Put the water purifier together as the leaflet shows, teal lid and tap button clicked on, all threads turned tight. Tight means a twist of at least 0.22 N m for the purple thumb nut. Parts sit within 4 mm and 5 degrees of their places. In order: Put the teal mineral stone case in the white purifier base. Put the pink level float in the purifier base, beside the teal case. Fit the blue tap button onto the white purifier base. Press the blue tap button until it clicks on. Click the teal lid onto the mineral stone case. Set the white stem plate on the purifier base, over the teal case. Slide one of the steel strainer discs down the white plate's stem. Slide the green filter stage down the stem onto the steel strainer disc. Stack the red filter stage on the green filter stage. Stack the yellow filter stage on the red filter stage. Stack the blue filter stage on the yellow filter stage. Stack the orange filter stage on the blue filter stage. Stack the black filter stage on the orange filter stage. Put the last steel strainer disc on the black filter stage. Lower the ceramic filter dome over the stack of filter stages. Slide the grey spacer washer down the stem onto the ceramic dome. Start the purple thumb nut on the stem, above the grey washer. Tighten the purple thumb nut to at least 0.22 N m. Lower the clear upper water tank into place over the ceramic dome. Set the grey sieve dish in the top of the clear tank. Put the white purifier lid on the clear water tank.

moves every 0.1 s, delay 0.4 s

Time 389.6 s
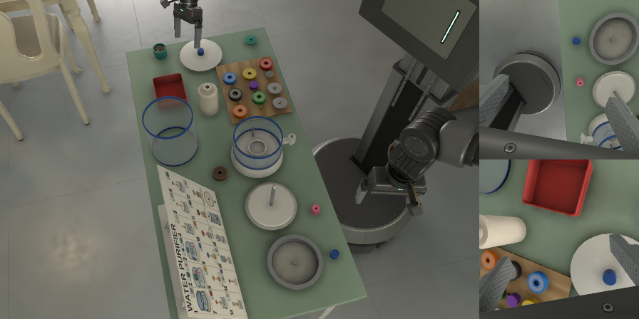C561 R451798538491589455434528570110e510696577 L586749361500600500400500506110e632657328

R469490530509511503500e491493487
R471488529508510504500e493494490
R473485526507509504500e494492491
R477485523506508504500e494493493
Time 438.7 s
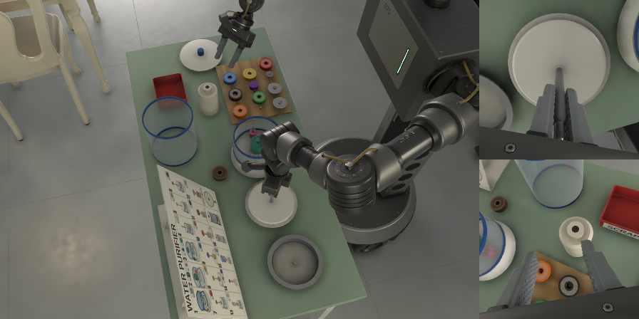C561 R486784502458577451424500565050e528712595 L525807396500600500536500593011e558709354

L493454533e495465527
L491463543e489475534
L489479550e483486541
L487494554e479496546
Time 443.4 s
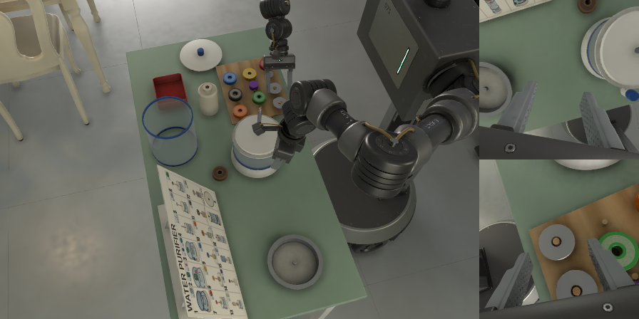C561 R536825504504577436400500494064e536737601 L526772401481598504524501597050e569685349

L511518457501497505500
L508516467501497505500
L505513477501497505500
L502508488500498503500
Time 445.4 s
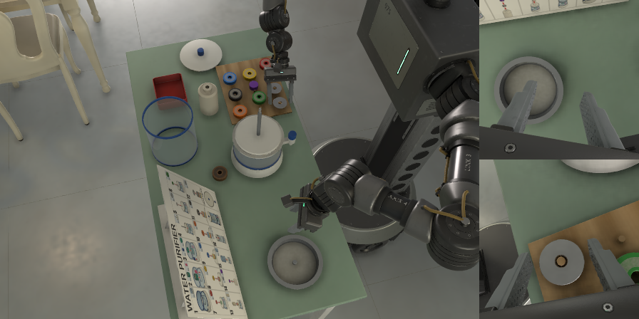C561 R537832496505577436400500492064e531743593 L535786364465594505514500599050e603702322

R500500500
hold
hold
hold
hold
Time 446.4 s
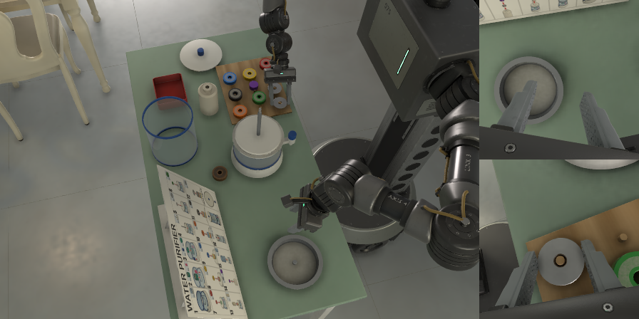C561 R537833496505577436400500492050e531744593 L535786363465594505514500599050e603702322

R494450484500500500500e487469494
R492449479e484468489
R490451475e481467482
R488452471e480469476
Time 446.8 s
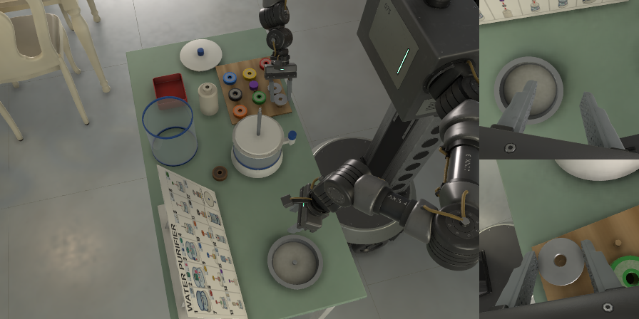C561 R537825495505577436400500493050e530740594 L535786364465594505514500599050e603703322

R487454468e479466472
R487457467e481467469
R485458465e483465466
R485460464
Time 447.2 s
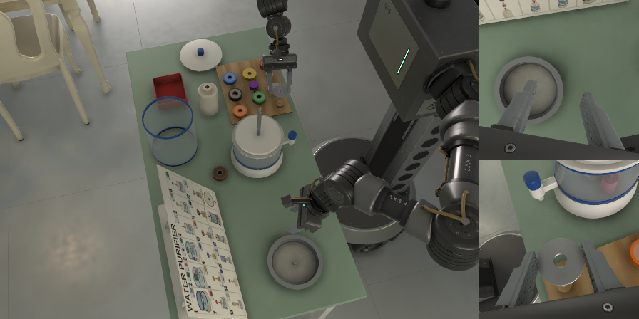C561 R534805488505577436400500493050e524727590 L535786363466594505514500599050e603702322

R484461462
R484463461
R483466460
R484469460
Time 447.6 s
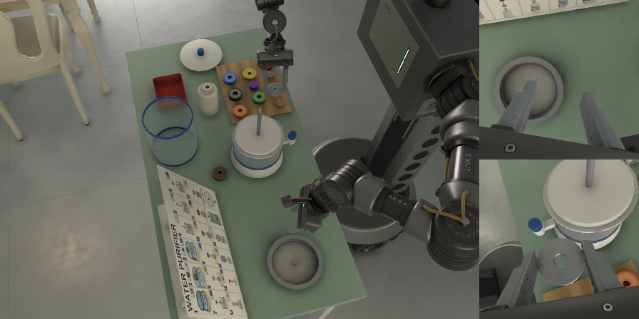C561 R528787474505577436400500493050e517713577 L535786363465594505514500599050e603702322

R485475462e496480465
R487483467
R490494476
R493502484
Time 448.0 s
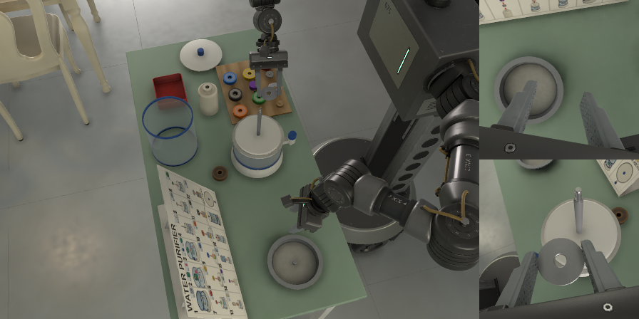C561 R521772459505577436400500493050e512702563 L535786363466594505514500599050e603702322

R496505493
hold
R500500500
hold
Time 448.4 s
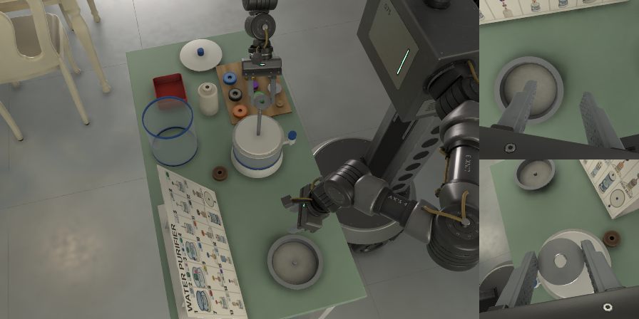C561 R516765445505577436400500493050e511696550 L535786363465594505514500599050e603703322

hold
R501504500
R501508500
R500509500
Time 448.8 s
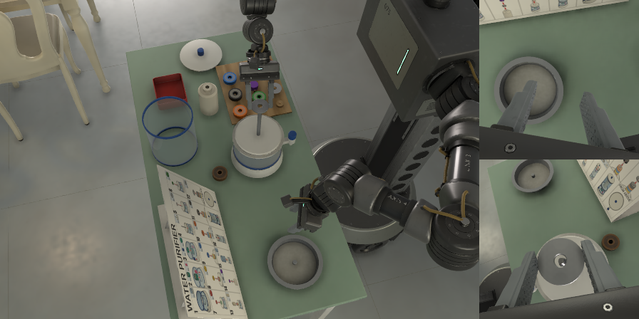C561 R515766443505577436400500493050e510697548 L535786364466594505514500599050e603703322

R500509500
R500510500
R500514500
R500526500
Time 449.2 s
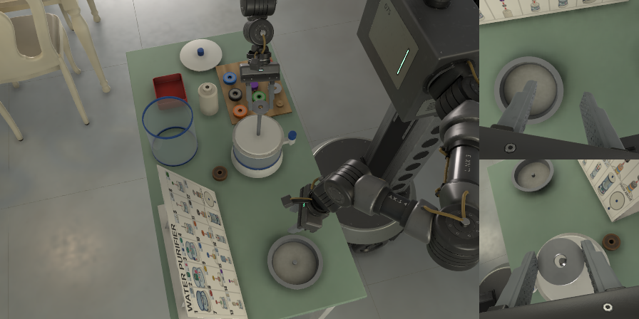C561 R515767443505577436400500493050e510698548 L535786363465594505514500599050e603703322

R500540500e496527497
R500547500e497533495
R500548501e497535497
R500544501e499532497 Le500498500
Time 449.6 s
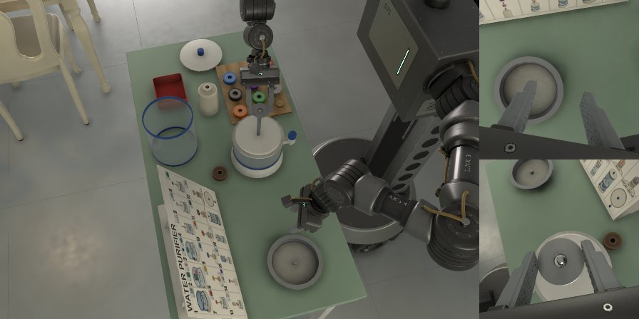C561 R515772443505577436400500493050e509702547 L535786363465594505514500599050e603703322

R500536500e500525497
R501528501e501521497
R500518500e501515499
R500509500e500506500
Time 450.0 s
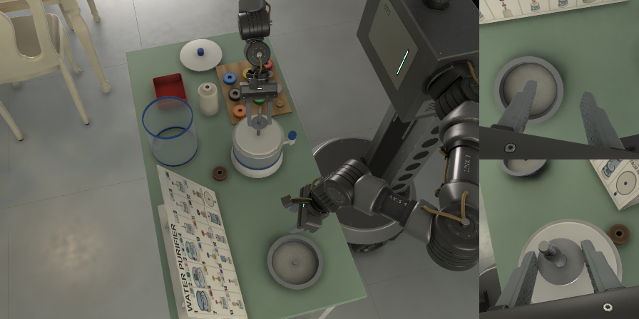C561 R515790443505577436400500492050e508715546 L535786363466594505514500599050e603703322

hold
R500500500
hold
hold
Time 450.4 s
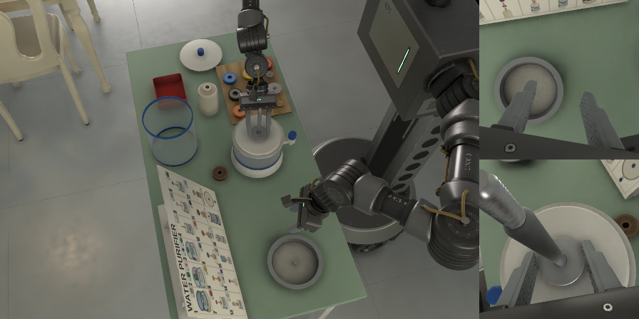C561 R515802443505577436400500493050e508723545 L535786363465594505514500599050e603702322

R500500500500500500514
hold
hold
hold
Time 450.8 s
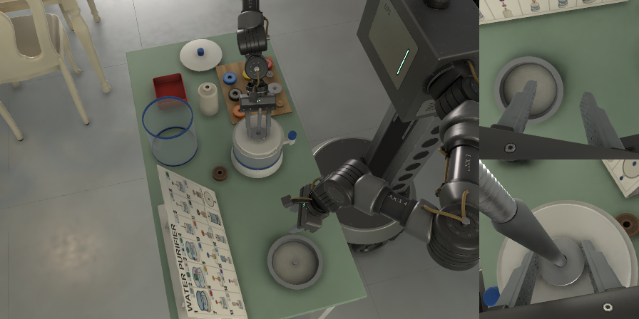C561 R515802443505577436400500493050e508724544 L535786363465594505514500599050e603702322

R500496505500501500500
R500489514500502500500
R500488528499504500500
R501495542499506500500
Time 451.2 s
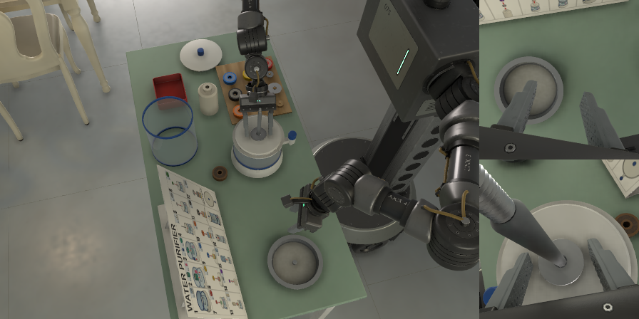C561 R515802443505577436400500493064e508724544 L535786363465594505514500599050e603702322

R503505552500507500500e511502549
R504511555500507500500e515505551
R504515553500507500500e518509551
R505518552500507500500e521511549
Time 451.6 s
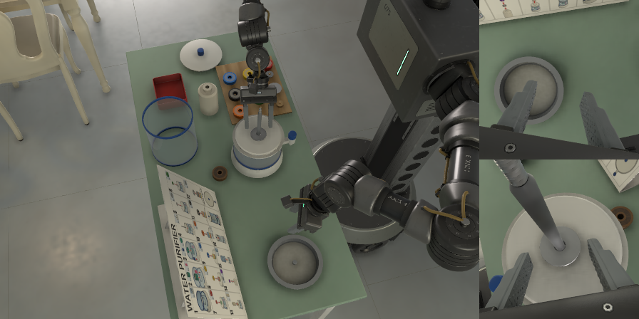C561 R515799450502576436400500497064e509722551 L535786363465594505514500599050e603702322

R505519552500507500500
R504520552500507500500
R504522552500507500500
R504524550500507500500
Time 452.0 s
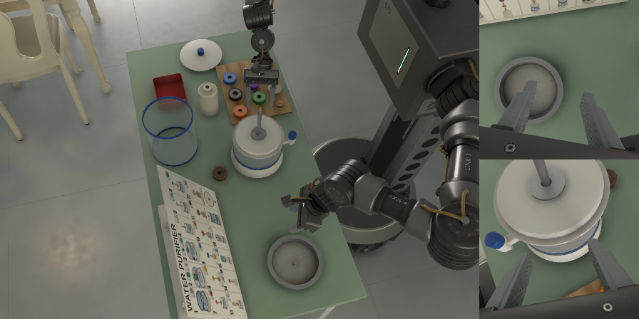C561 R517804472495576436400500507064e515724571 L535786364465594505514500599050e603702322

R504525546500507500500
R504526541500507500500
R503525531500506500500e519508518
R501523521500505500500
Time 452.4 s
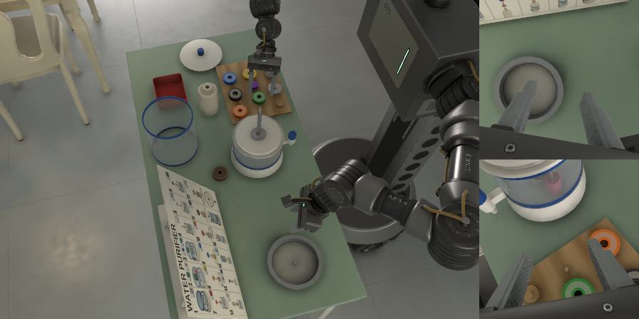C561 R518812493489576436401500517064e526729591 L535786364465594505514500599050e603702322

R500516512500503500500
R500509505
hold
hold
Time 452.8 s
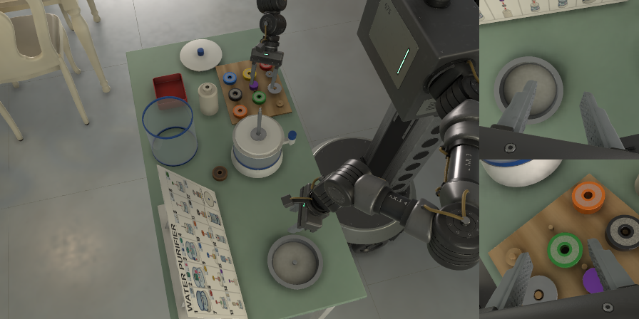C561 R520823508483576438403500526064e537733604 L535786364465594505514500599050e603702322

hold
hold
R498505492
R496510485
R495515482
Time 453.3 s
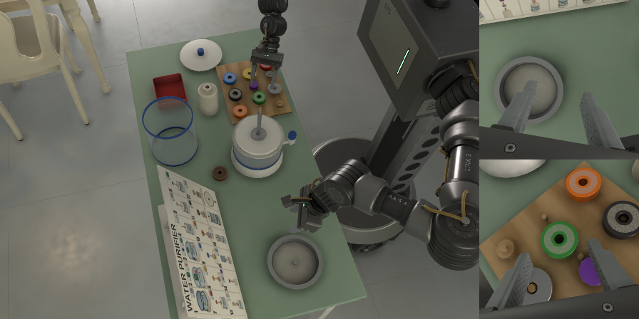C561 R520826511482576438404500527064e539735604 L535786363465594505514500599050e603702322

R496516485
R497516491
R499512496
R500507499
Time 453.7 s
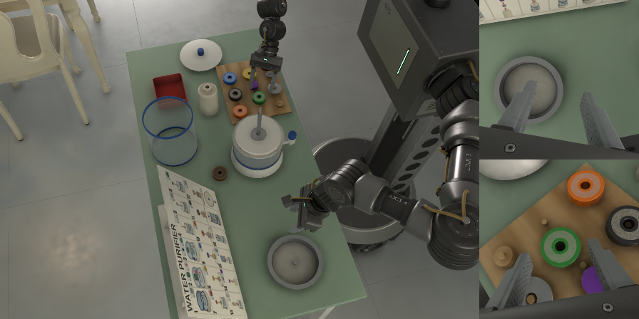C561 R519828507482576438404500527064e536737602 L535786364465594505514500599050e603702322

hold
hold
R500500500501500499475
hold
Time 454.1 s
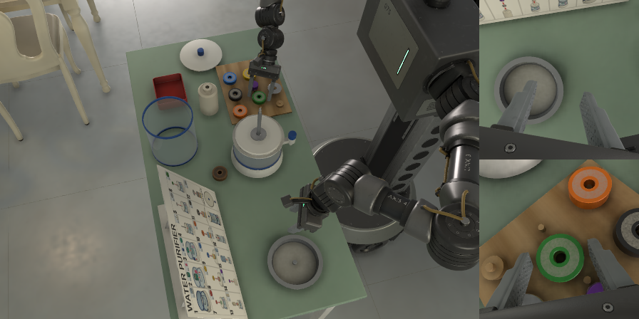C561 R518834503482576438404500527064e534742597 L535786364465594505514500599050e603702322

R500499500500500500500
hold
hold
R500500500
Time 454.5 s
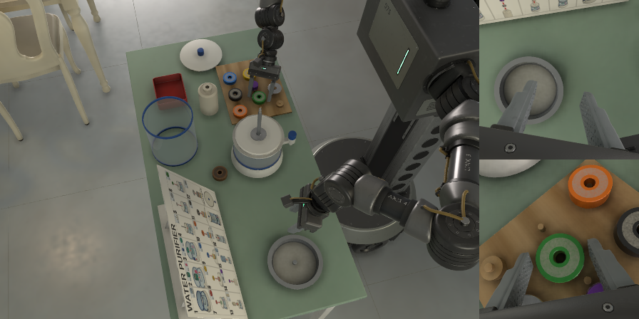C561 R518835503483577438404500527064e533742596 L535786363465594505514500599050e603702322

R500499500
R500490499
R500478497
R499465489e493479500
R499457481e488476494
R499453473e482473486
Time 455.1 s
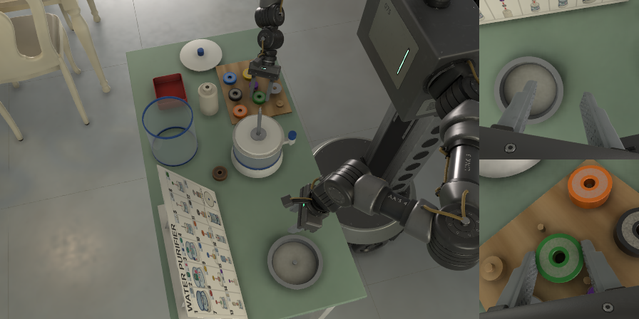C561 R518834503482577438404500527050e533742596 L535786363466594505514500599050e603702322

R499451468e479472481
R499453466
R498453466
R498454465
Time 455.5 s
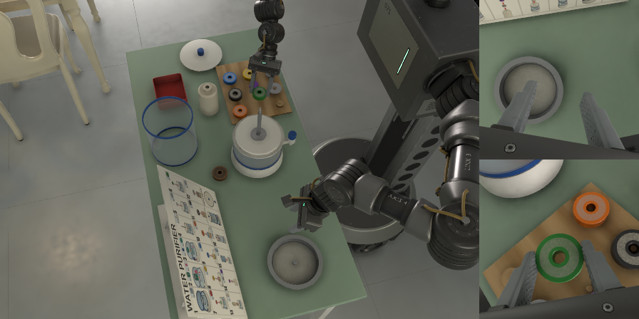C561 R517822499482577438404500528050e531735596 L535786364465594505514500599050e603702322

R498454464
R498456463e480460459
R498456463
R498456462
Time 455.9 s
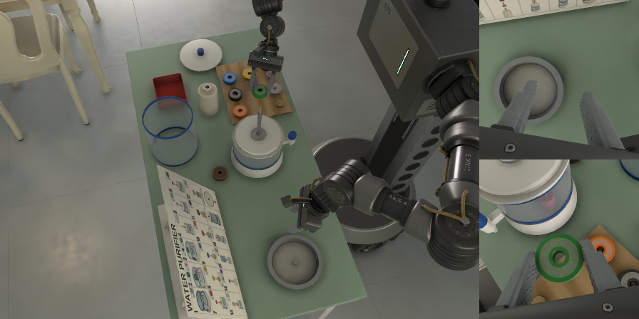C561 R517803486482577438404500528050e522724587 L535786363466594505514500599050e603702322

R498457461
R498459460
R498462460
R499470462e500473462
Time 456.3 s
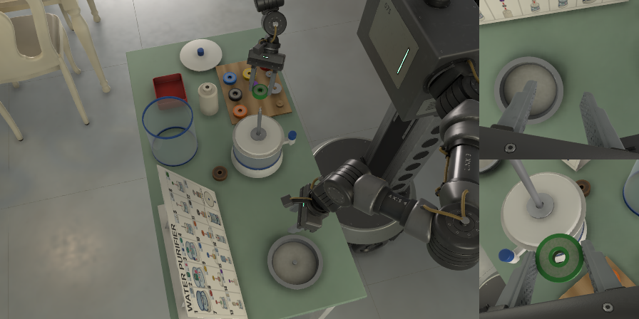C561 R516784471482577438404500527050e514708571 L535786363465594505514500599050e603702322

R499480466e501479465
R499495475
R499506485
R499508494
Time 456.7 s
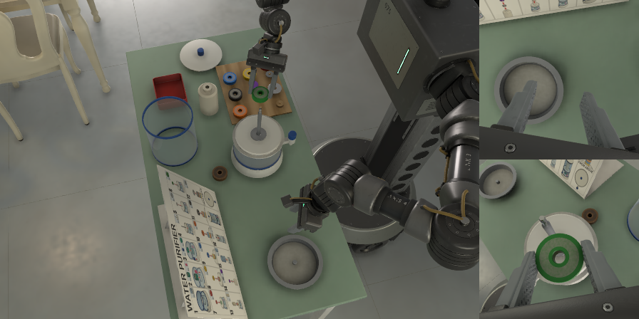C561 R515768455483577438404500527050e512694555 L535786363466594505514500599050e603702322

hold
hold
hold
hold
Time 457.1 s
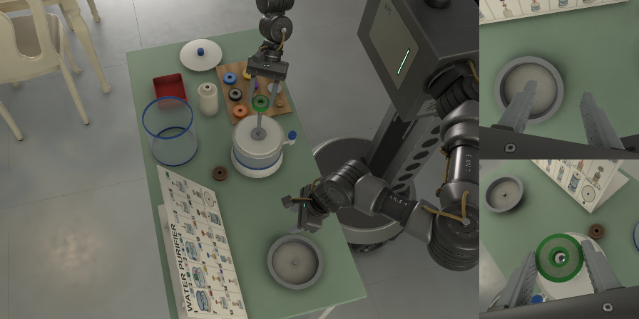C561 R515764444483577438404500527050e512690544 L535786363465594505514500599050e603702322

R501504500
R501508501
R501509501
R500508501
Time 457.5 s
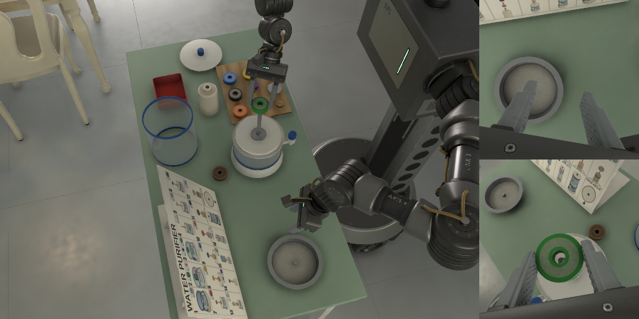C561 R514765444482577438404500527050e511690543 L535786364465594505514500599050e603702322

R500510500
R500514500
R500526500
R500539500e494532497
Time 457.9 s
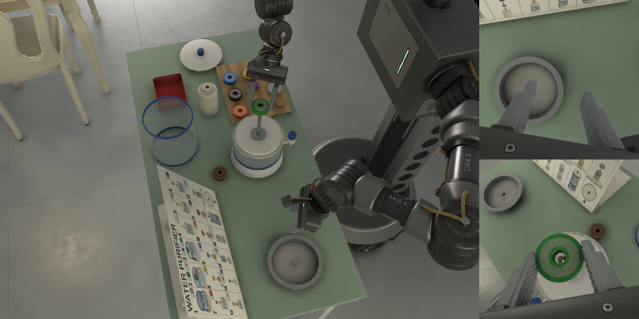C561 R515767444482577438404500527050e511692543 L535786363466594505514500599050e603702322

R500548500e494539495
R500549501e495540496
R501544501
R500536501
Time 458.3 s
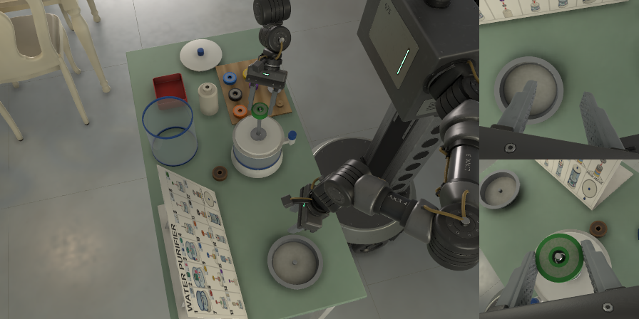C561 R515773444482577438404500527050e509698543 L535786363465594505514500599050e603702322

R500526500
R500518501
R501510500
hold
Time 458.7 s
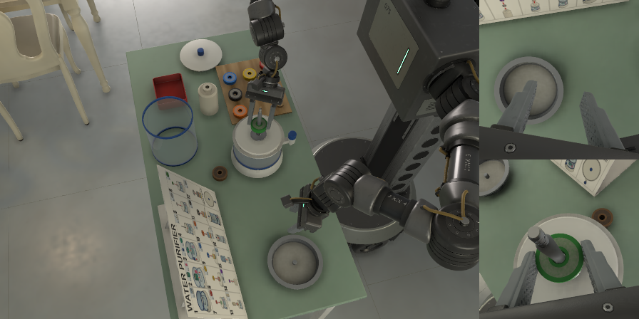C561 R515793444483577438404500527050e508714541 L535786363466594505514500599050e603702322

hold
R500500501500500500514
hold
hold
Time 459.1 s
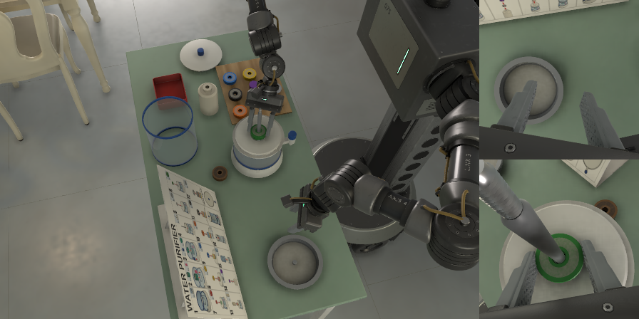C561 R514801444482577438404500527050e508721542 L535786363465594505514500599050e603702322

R500500500
R501499501
R503492509
R504485520
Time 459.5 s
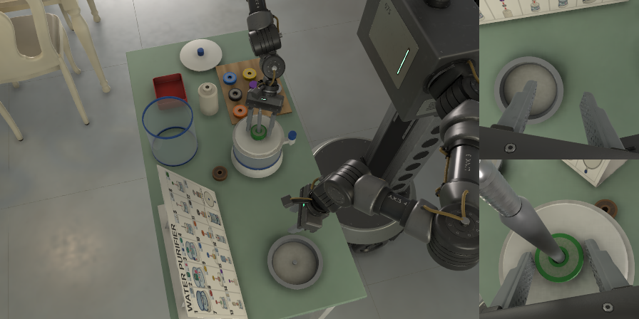C561 R515801444482577438404500527058e508722542 L535786363465594505514500599050e603702322

R506487536e502486535
R507494549
R507502556
R507507557
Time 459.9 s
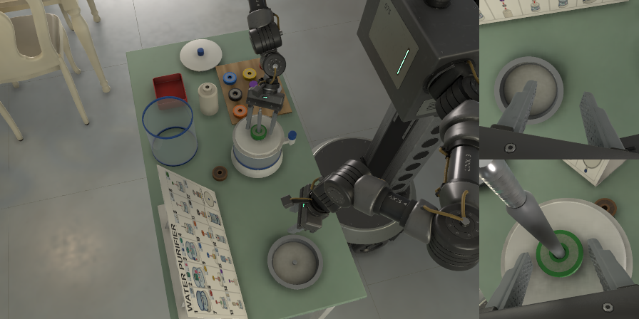C561 R515799446482577438404500527064e508721543 L535786363466594505514500599050e603702322

R507510557
R507511557e527507562
R506512555e532507557
R506513555
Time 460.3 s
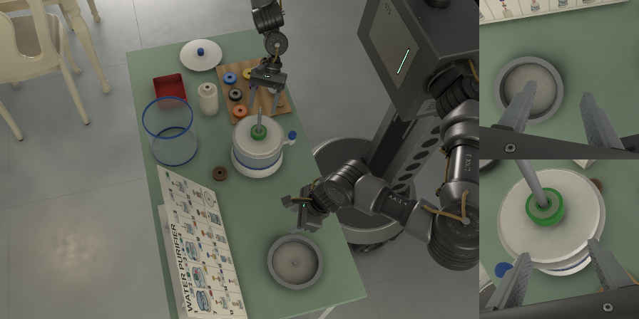C561 R518798466482576438404500528064e511718561 L535786364465594505514500599050e603702322

R506515555
R506515556
R506516556
R506517555
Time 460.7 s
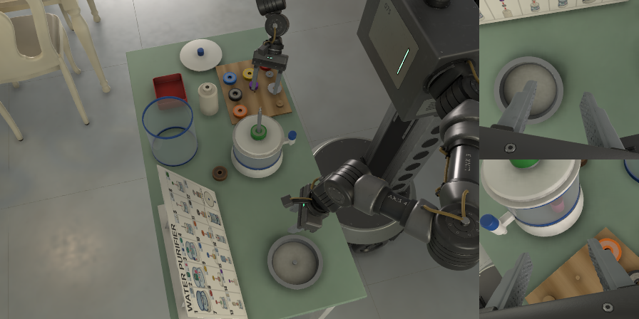C561 R521802489482577438404500528064e522722586 L535786363466594505514500599050e603702322

R506518554501500500500
R506518554
R505519554
R505520554
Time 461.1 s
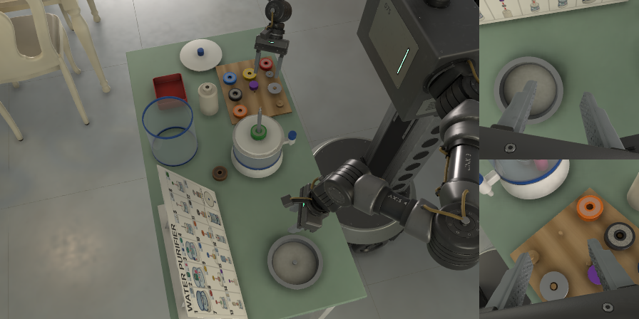C561 R523808509482576438404500527064e540725608 L535786364465594505514500599050e603702322

R505520549
R504519542
R503518532
R502515523
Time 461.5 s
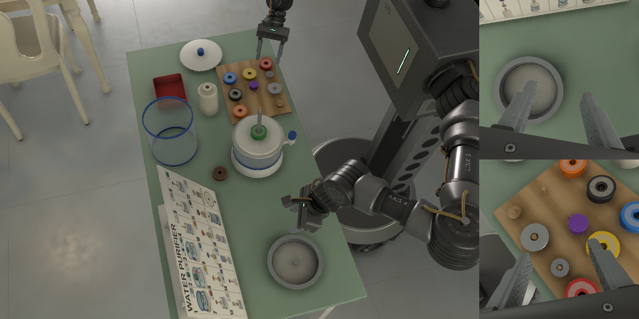C561 R526816534482577439404500527064e558725620 L535786363465594505514500599050e603702322

R501509512
R500503504
hold
hold
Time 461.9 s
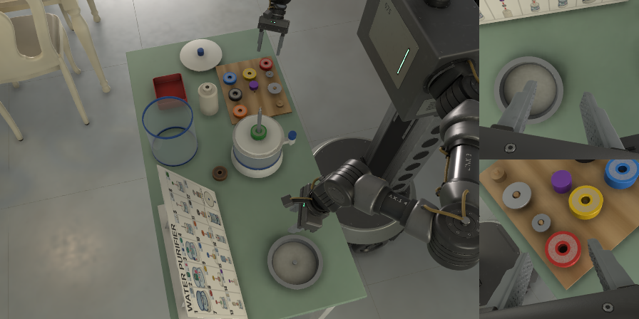C561 R527824549482577438404500527064e568724625 L535786364465594505514500599050e603702322

hold
R498505491
R496511483
R495517481
R495519484
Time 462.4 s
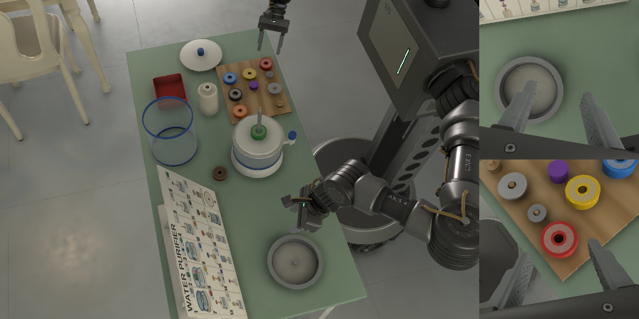C561 R527825552482577439404500527064e569724625 L535786363465594505514500599050e603702322

R497517490499500500500
R499513496
R500507499
hold
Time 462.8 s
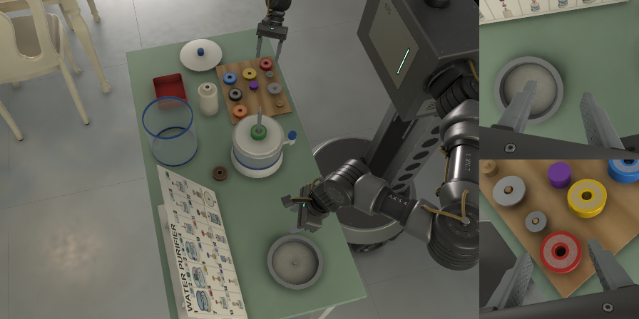C561 R526830546483577439404500527064e563727622 L535786363466594505514500599050e603702322

hold
R500499500500500500475
hold
hold
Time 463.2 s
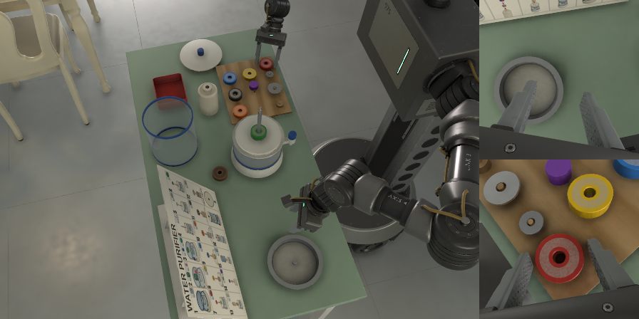C561 R525835544483576438404500527064e558731619 L535786364465594505514500599050e603702322

hold
hold
hold
R500498499
R500489499
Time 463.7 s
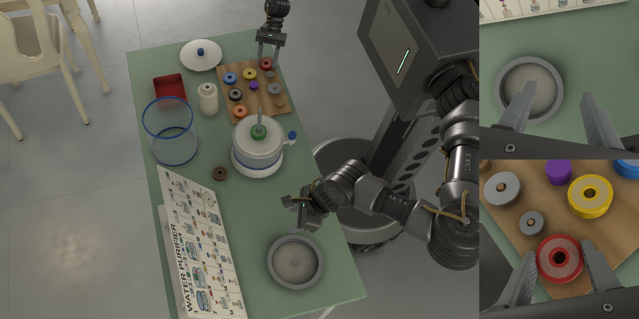C561 R525835544483576438404500527049e558731619 L535786364465594505514500599050e603702322

R500478496
R499466485
R497459471
R496458462
R495459457
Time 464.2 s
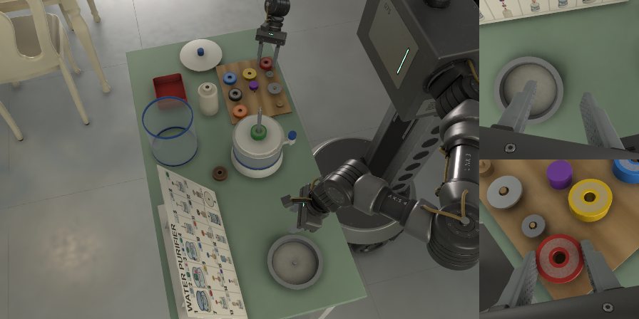C561 R525832543483576438404500527049e559730620 L535786364466594505514500599050e603702322

R495461455500500500500
R495462453
R495464452
R495464451
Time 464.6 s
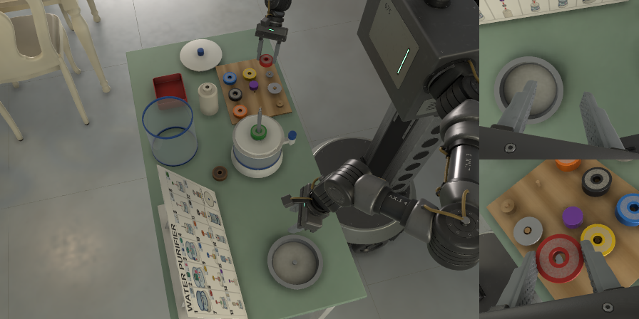C561 R524816531482577438404500527049e560726621 L535786363465594505514500599050e603702322

R495465451e456485465
R495465451
R495466450
R495466449
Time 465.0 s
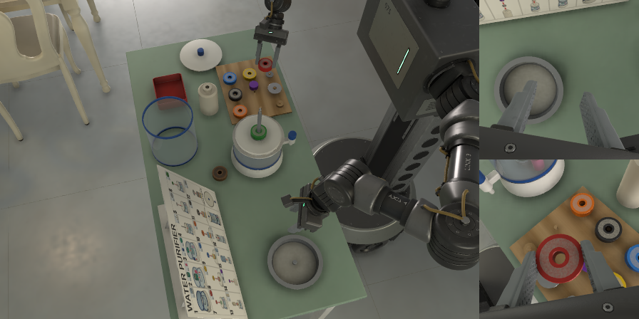C561 R522801512482577438404500528049e548724614 L535786364465594505514500599050e603702322

R495468449
R495469449
R495469449e474467443
R495470449e480465443
